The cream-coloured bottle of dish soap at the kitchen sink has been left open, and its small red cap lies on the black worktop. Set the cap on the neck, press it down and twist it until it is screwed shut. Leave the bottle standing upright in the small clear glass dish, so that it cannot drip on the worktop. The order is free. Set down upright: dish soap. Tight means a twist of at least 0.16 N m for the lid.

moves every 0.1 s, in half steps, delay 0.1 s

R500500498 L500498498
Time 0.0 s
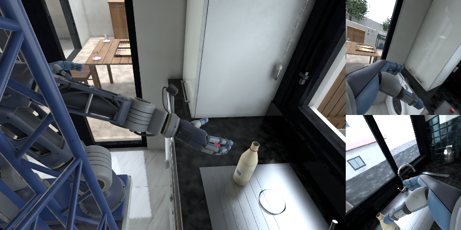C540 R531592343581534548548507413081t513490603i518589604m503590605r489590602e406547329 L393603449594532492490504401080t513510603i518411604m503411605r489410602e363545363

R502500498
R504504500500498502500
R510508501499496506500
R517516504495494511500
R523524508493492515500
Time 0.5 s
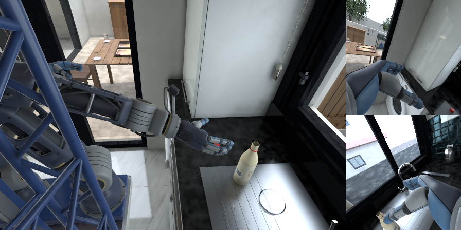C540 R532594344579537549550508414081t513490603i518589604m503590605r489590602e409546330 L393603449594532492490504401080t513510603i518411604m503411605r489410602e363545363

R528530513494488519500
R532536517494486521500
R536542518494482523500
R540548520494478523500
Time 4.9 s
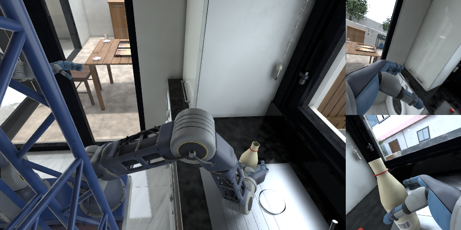C540 R582663370503534594600500497081t513492604i518586605m503587605r490587602e514581329 L393603449594532492490504401080t513510603i518411604m503411605r489410602e363545363

R499502512i500499500m500499500r500496500
Rt500510501i500495501m500498500
R500498498t500502500i500499500m500497500
Rt500507501i500496500r500496500
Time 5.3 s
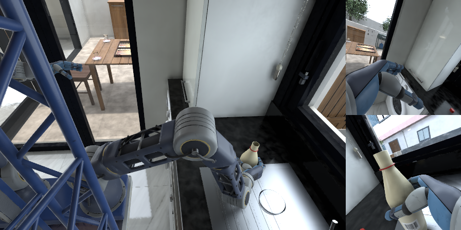C540 R582664373503534594600500496070t513500605i518581606m503584605r490582602e514581330 L393603449594532492490504401080t513510603i518411604m503411605r489410602e363545363

Rt500516501i500491501m500494500r500495500
Rt501530498i500483500m500491500r500495500
Rt501530497i500483500m500491500
Rt501529496i499482500m500492500r500495500
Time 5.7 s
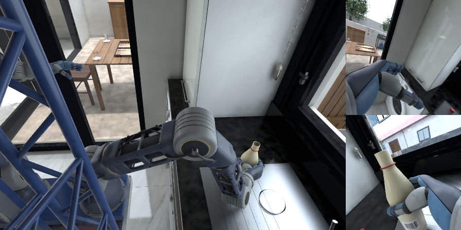C540 R582664373503534594600500497060t513505606i518577606m503578605r490579602e514581330 L393603449594532492490504401080t513510603i518411604m503411605r489410602e363545363

Rr500494500
hold
hold
R493486493
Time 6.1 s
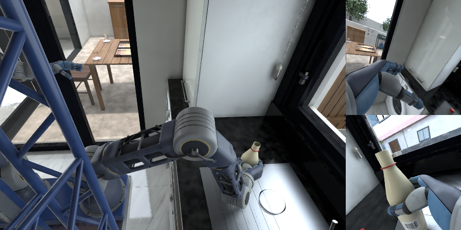C540 R582664373503534594600500496059t513505605i517577606m503577605r489578602e514581330 L393603449594532492490504401080t513510603i518411604m503411605r489410602e363545363

R485474488500498500500
R463468472500494500500
R441474458500490500500
R426482447500488500500
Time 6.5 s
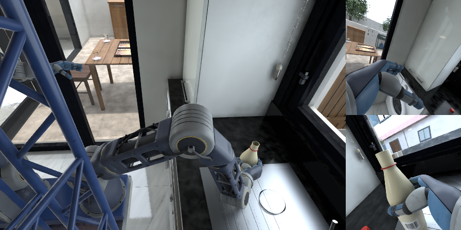C540 R577660369501535594600500499059t512505605i517577606m503577605r489578602e510576327 L393603449594532492490503401080t513510603i518411604m503411605r489410602e363545363

R420492444498488500500
R424502446498490500500
R435508454500492500500e493496487
R459516470500494500500e506508495
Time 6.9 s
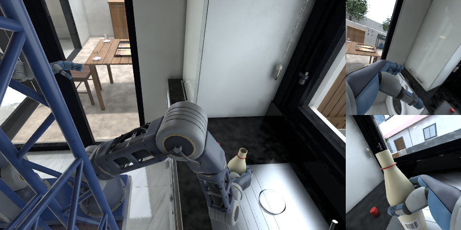C540 R561659358494536593600500506059t512505605i517577606m503577605r489578602e506572322 L393603449594532492490504401080t513510603i518411604m503411605r489410602e363545363

R478520484e512516495
R489518489
R493514493t501522498i500487500m500495500r501496500
R498508496t500508500i500496500m500498500r500499500
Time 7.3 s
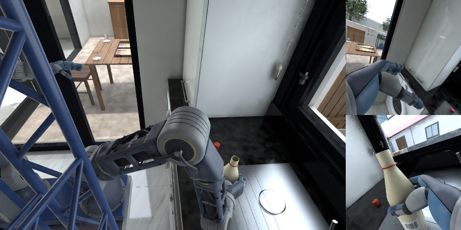C540 R556664354492536593600500508060t512505605i517576606m503577605r489578602e508575321 L393603449594532492490504401080t513510603i518411604m503411605r489410602e363545363

Rt500499500i500501500m500501500r500501500
Rt500497500i500504500m500503500r500504500
Rt500496501i500505501m500505500r500505500
Rt500489499i500509499m500512500r500509500
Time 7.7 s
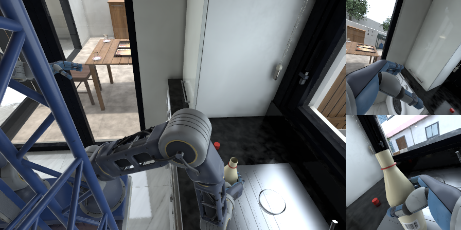C540 R556664354492536593600500508068t512500605i517581606m503580606r489581602e508575321 L393603449594532492490504401080t513510603i518411604m503411605r489410602e363545363

Rt500488497i500508498m500510500
Rt501489496i500505498r500505500
Rt501494498r500503500
Rt500499500i501503499
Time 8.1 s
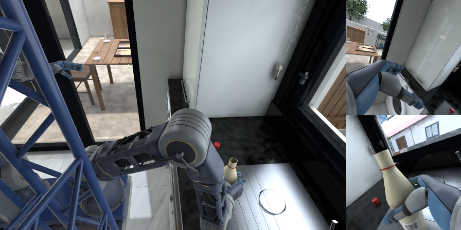C540 R556664354492536593600500508081t513487602i517586605m503590606r489590602e508575321 L393603449594532492490504401080t513510603i518411604m503411605r489410602e363545363

Rt500502501
hold
hold
hold
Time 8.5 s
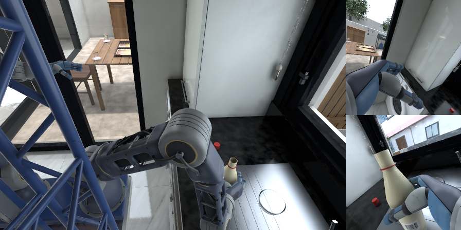C540 R556664354492536593600500508081t513489603i518588605m503590606r489590602e508575321 L393603449594532492490504401080t513510603i518411604m503411605r489410602e363545363

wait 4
R499476488 L500516498492500505500
R500450478 L502538496485502510500
R501422470500498498500 L504558496477502514500
R502406466498494496500 L504572496472502519500
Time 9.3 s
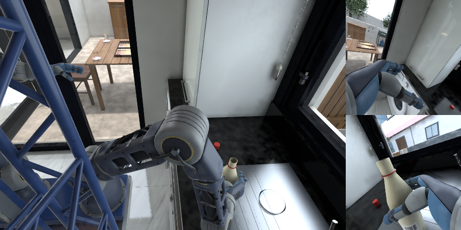C540 R556657351492536593600500508081t513489603i518588605m503590606r489590602e502569321 L394608449593535489489495401080t513510603i518411604m503411605r489410602e362546365

R503398474493488491500 L504576496468502521500
R503398486488480485500 L504578496468502521500
R502402500484476482500 L504580496470502521500
R501414508482474482500 L502582496470502523500
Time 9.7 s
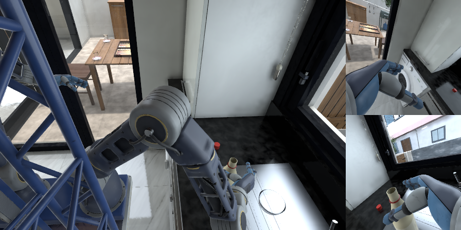C540 R557636347485543589598493520081t513489603i518588605m503590606r489590602e491558324 L394626448587545478491471405080t513510603i518411604m503411605r489410602e363549372

R502434524484474482500 L498582498473500527500
R506454542484474482500 L494582499477498529500
R508476559484474480500 L492582501479498530500
R510494573484474480500 L490582503481498534500
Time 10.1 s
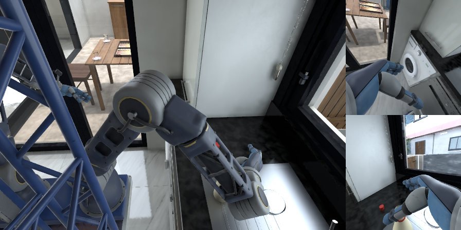C540 R557624354476557579590483540081t513489603i518588605m503590606r489590602e487555329 L394645447577555468498451413080t513510603i518411604m503411605r489410602e365553381

R509506584482474482500 L489584511486496536500
R509508588482474482500 L490584519492496537500
R509510590484474480500 L493580531502496536500
R509512588484474480500 L498572542512496535500
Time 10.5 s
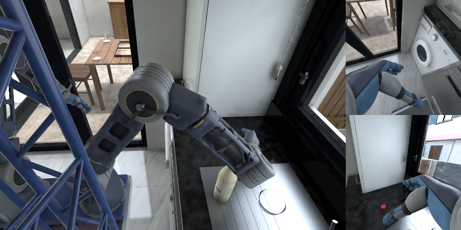C540 R559626372471570565577477559081t513489603i518588605m503590606r489590602e489555337 L391664451561570464515445418080t513510603i518411604m503411605r489410602e371560391

R509516584484474480500 L514562555523498528500
R508522578484474482500 L531546565530500519500
R507532572482474482500 L547530565535504508500
R507542564482474482500 L559514560536506500500
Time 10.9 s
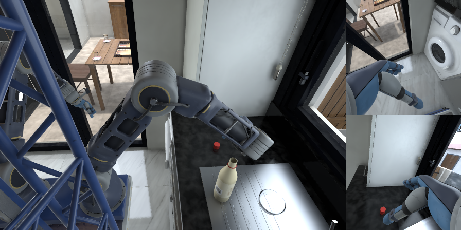C540 R560631390470581550560475576081t513489603i518588605m503590606r489590602e493559344 L395677465548585478524463410080t513510603i518411604m503410605r489410602e374567399

R503546550486478481500 L559502546529506493500
R502546538488480483500 L558490532525508487500
R501548532488482485500 L559482524522510484500
R502560536486478483500 L569474523522514480500
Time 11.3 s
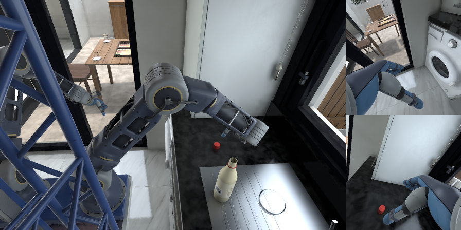C540 R562641400474590536543477587081t513489603i518588605m503590606r489590602e498563350 L408677475551586493517482403080t513510603i518411604m503410605r489410602e354576405

R504572538484476482500 L580470520522516476500
R504576540482474482500 L583466509519518472500
R502578538482474482500 L584464495517520470500
R502578538484474480500 L581462488513522470500
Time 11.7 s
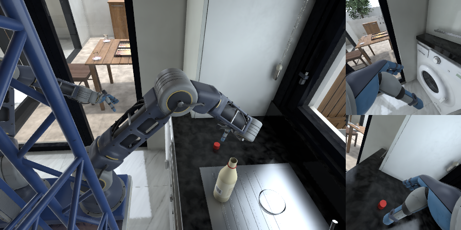C540 R563657408482596520524484596081t513489603i518588605m503590606r489590602e505572358 L425671478565576498503495400080t513510603i518411604m503410605r489410602e341592411

R502578540484474480500 L579462482509524471500
R502578540482474480500 L574462472507526471500
R502574538484476482500 L571462464503526472500
R501556528488482485500 L566462459499528474500
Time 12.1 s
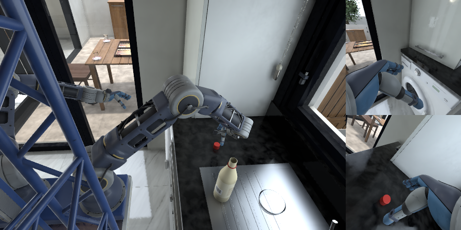C540 R563675417494600505503495600081t513489603i518588605m503590606r489590602e509581367 L442662474578561489484503401080t513510603i518411604m503410605r489410602e337605415

R500536518491488489500 L562462453497530474500
R499516508 L555464448496530476500
R500504502 L551464444494532479500
L546464443494532481500
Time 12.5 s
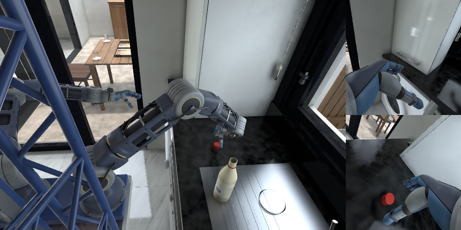C540 R564682421500600500495500600081t513489603i518588605m503590606r489590602e510585371 L456654464583546470464505407080t513510603i518411604m503410605r489410602e339611417

L540468442492532483500
L532470436491534487500
L525470435489536489500
L521472433487536491500
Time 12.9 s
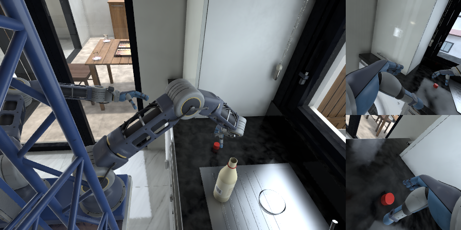C540 R564682421500600500495500600081t513489603i518588605m503590606r489590602e510585371 L464647450578534447442505418080t513510603i518411604m503410605r489410602e344611419

L515474434487536493500
L513476432487536495500
L511476436488532497500
L511480451492526497500
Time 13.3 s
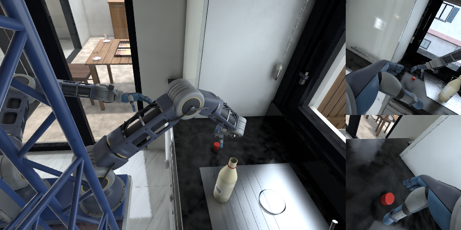C540 R564682421500600500495500600081t513489603i518588605m503590606r489590602e510585371 L468642436562525426423501436080t513510603i518411604m503410605r489410602e350607420

L506488465494518497500
L502494482496510498500
hold
hold
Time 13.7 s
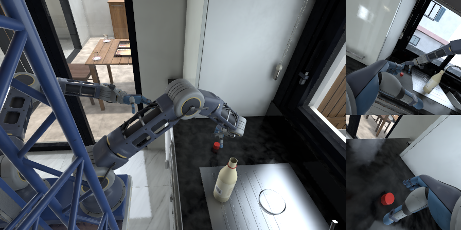C540 R564682421500600500495500600081t513489603i518588605m503590606r489590602e510585371 L469640430553521418416500445080t513510603i518411604m503410605r489410602e352607420

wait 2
L500498496
L498496496
L498496496
hold
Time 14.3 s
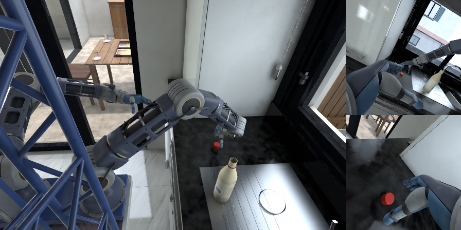C540 R564682421500600500495500600081t513489603i518588605m503590606r489590602e510585371 L469639429554521418416500445080t513510603i518411604m503410605r489410602e352607420

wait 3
Rm501500499r500491501
Ri501502499r501465496
Ri502502499m502500500r502447473
Rr502457457
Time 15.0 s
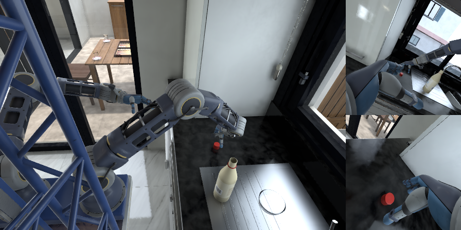C540 R564682421500600500495500600081t513489603i519587605m504590605r490553596e510585371 L469639429554521418416500445080t513510603i518411604m503410605r489410602e352607420

Rr502480463
hold
Rr501499494
Rt500502501i500501500m500499500r500501495
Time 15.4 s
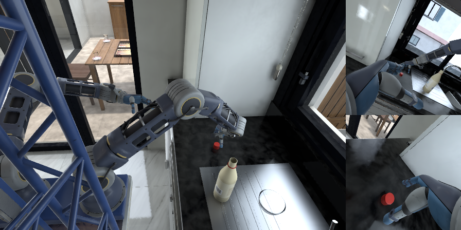C540 R564682421500600500495500600081t513489603i520586605m505590605r492533559e510585371 L469639429554521418416500445080t513510603i518411604m503410605r489410602e352607420

R498506498t499516501i500489500m500488500
R498518498t499512501
R498526498t500510500i500491499m500488500
R500530498i500491499m500488500
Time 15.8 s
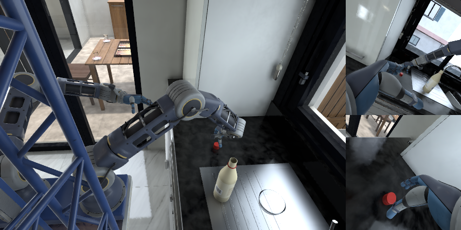C540 R564686421500600500495500600062t512502606i519575605m505578605r492534555e511587371 L469639429554521418416500445080t513510603i518411604m503410605r489410602e352607420

R500534498t501503499i500495500m500490500
R498534496t500504498i500495500m500495500
R498528496t500499500
R498520498t500506500i500494500m500496499r500500499
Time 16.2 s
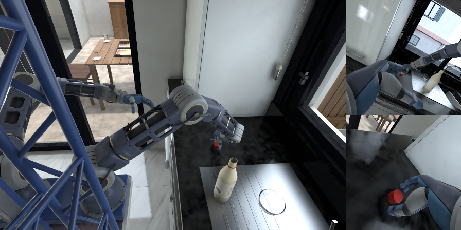C540 R564693420500600500495500600050t513506605i519568605m505569605r492534555e514591371 L469639429554521418416500445080t513510603i518411604m503410605r489410602e352607420

R500510500t500505500i501499500m500499500r500500501
R498504498t500504500r500500501
Rt500502500i500501500m500499500
Ri500499500
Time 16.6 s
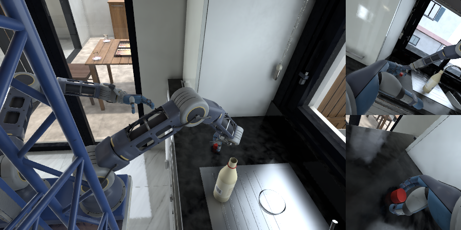C540 R564695421500600500495500600044t513510605i520567605m505567605r492534556e514592371 L469639429554521418416500445080t513510603i518411604m503410605r489410602e352607420

Rt500505500i500495500m500495500
hold
Rt500504500i500495500m500495500
Rt500504500i500495500m500495500
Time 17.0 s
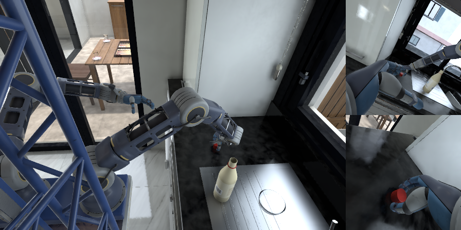C540 R563695421500600500495500600035t513514605i520562605m505562605r492534556e514592371 L469639429554521418416500445080t513510603i518411604m503410605r489410602e352607420

Rt500505500i500495500m501495500
Rt500505500i500495500m501495500
Rt500505500i500495500m500495500
Rt500502500i500499500m500499500
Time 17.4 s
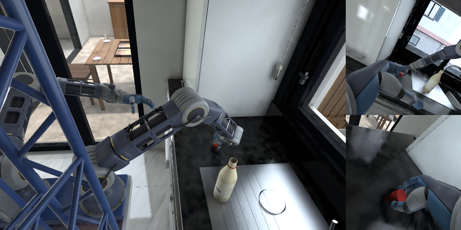C540 R563695421500600500495500600027t513517605i520557606m506557606r492534556e514592371 L469639429554521418416500445080t513510603i518411604m503410605r489410602e352607420

Rt500512497i499496499m499496498r500500498
R500498498t501520494i499492497m500492496
Rt502524493i498489497m500490496r500500497
Rt502522493m500489496
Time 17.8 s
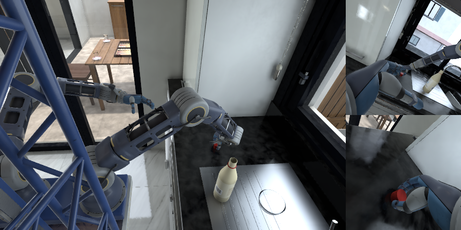C540 R564695421500600500495500600024t513520604i520557605m506557605r492534554e514592371 L469639429554521418416500445080t513510603i518411604m503410605r489410602e352607420

Rt502523493i498488497m499488496r500500498
Rr500500498
Rr500500498
hold
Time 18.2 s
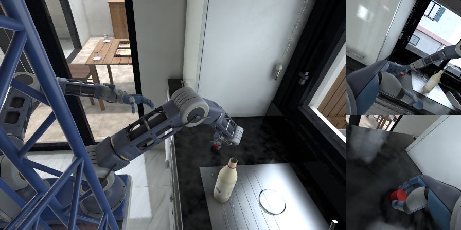C540 R564695421500600500495500600024t513520605i520556605m505557605r492534551e514592371 L469639429554521418416500445080t513510603i518411604m503410605r489410602e352607420

Rr500500498
R497482494500494500500 L511502489
R497458488500484500500 L532508477500502500500
R498428482500476500500r500501498 L554514462498506498500
R498404476500468500500 L573518452498508498500
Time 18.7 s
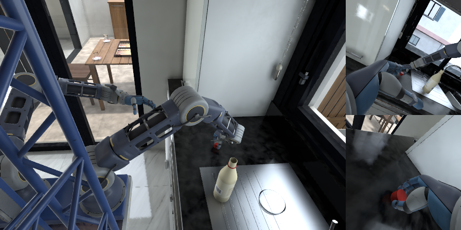C540 R563689419500600500487500599024t513520605i520556605m505557605r492534549e513588369 L474641426552520417416500446080t513510603i518411604m503410605r489410602e357609422

R497392470500464500500 L583520445498508498500
R495392468500462500500 L587522443496506498500
R494394464500462500500r500501499 L586524441496506498500
R494398458500462500500 L587524443498508498500
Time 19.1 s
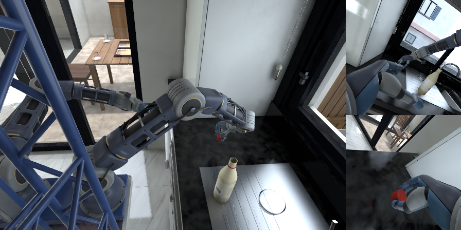C540 R563667414501600500461500592024t513520605i520556605m505557605r492535548e509580365 L492646415548517414413499451080t513510603i518411604m503410605r489410602e374617425

R492404446500462502500 L585522443498508498500
R491412437500462502500 L585522443498506498500
R490422425500462500500 L585522443498506498500
R489430417500462500500 L587524443498506498500
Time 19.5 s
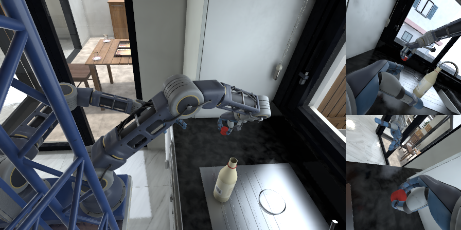C540 R561647402500600500437500578024t513520605i520556605m505557605r492536547e507574359 L511651403543515411410500457080t513510603i518411604m503410605r489410602e393624423

R486436409500462502500 L587524443496508498500
R486440405500462500500 L585524443496508498500
R486446403500462500500 L582522439498506498500
R486450401498462500500 L580524435498506498500
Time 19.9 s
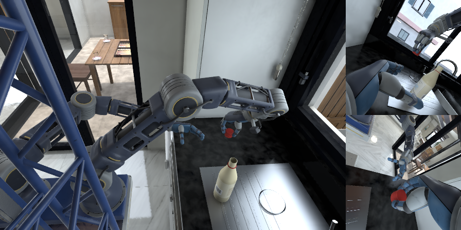C540 R559634382501600501418500557024t513520605i520556605m505557605r492536547e505570352 L530656392537512408407500462080t513510603i518411604m503410605r489410602e413631416

R485466395498462502500 L573524430496506498500
R485486391500462500500 L567526425496506498500
R486500405500468500500 L553522430498506498500
R489504429498476500500 L537516446
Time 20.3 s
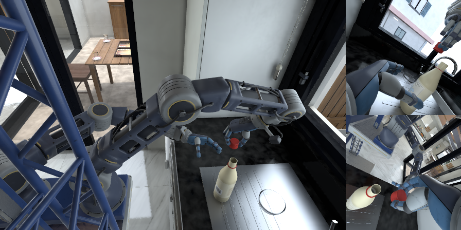C540 R557628360500600501405500532024t513520605i520556605m505557605r492536547e503568344 L545662377533509406406500467080t513510603i518411604m503410605r489410602e429638405

R492502459498486500500 L521506470500502500500
R494500483500494500500 L507502487
R497498494
L498498498
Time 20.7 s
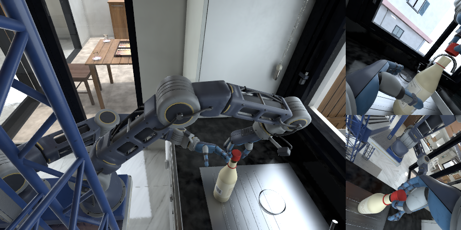C540 R556629353500600500403500523024t513520605i520556605m505557605r492536547e503567343 L549664372531509405405500469080t513510603i518411604m503410605r489410602e433639401

hold
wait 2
L496496498
hold
hold
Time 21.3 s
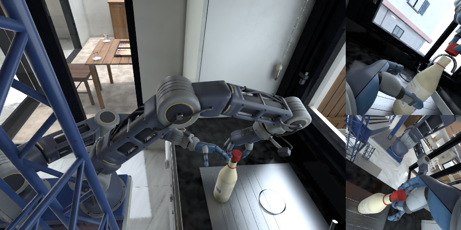C540 R556629353500600500403500523024t513520605i520556605m505557605r492536547e503567343 L549664372531509405405500469080t513510603i518411604m503410605r489410602e432639402

L499498494
R498500496 L504500479
R498502496 L508500463
R496506496 L513502448
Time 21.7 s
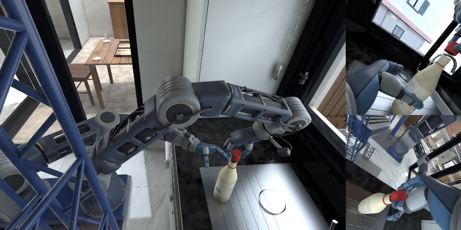C540 R556629353500600500403500523024t513520605i520556605m505557605r492536547e503567343 L550664368531509405405500469080t513510603i518411604m503410605r489410602e433640401

R496506496 L516504442
R496504498 L518504438
R496502498 L516502440t500496501i500505501m500505500r500505500
L511502453
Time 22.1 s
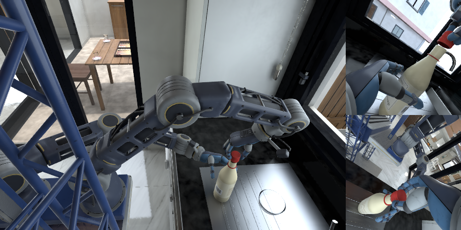C540 R555631353500600500403500523024t513520605i520556605m505557605r492536547e503567343 L555665356531509405405500469080t513509604i518413605m503412605r489411602e437642396

L507502469t500496501i500506501m500505500r500505500
L502500484t500496501i500502500m500501500r500504500
Lt500486502i500507501m500503500
Lt500494501i500502500m500502500
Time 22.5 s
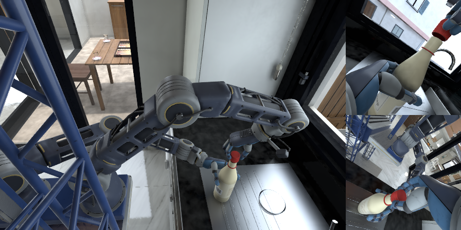C540 R555631353500600500403500523024t513520605i520556605m505557605r492536547e503567343 L556666352531509405405500469072t513502605i518419606m503416605r490417602e439643395

Lt500488501i500506501m500505500r500505500
Lt501480500i500511501m500507500
Lt501471498i499517501m500509500
Lm500506500
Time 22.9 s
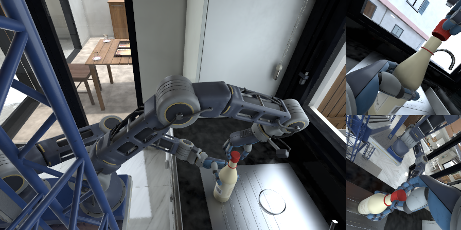C540 R555631353500600500403500523024t513520605i520556605m505557605r492536547e503567343 L556666352531509405405500469060t513495606i518422606m503422605r490421602e439643395

L498500498t501472496i500519500m500507500r500506500
Lt501473496
hold
L500500498r500506500
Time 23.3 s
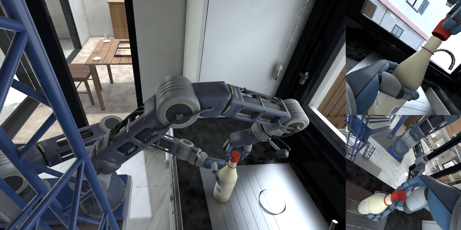C540 R555631353500600500403500523024t513520605i520556605m505557605r492536547e503567343 L556666352531509405405500469059t513495605i518423606m504423605r490423602e439643395

hold
L498500498
hold
hold
hold
R498498496
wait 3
R502500498503500514500e525526485 Lt499472497i499516500
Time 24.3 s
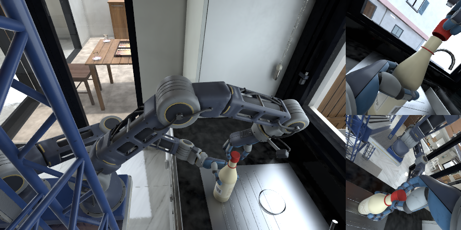C540 R555631353500600500403500523024t513520605i520556605m505557605r492536547e503567343 L556666352531509405405500469059t514495605i518424606m504423605r490423602e439643395

R508502497507500527500e548554457
R506508497504500524500e544554435
R502504496503500510500e523536433
R498502496
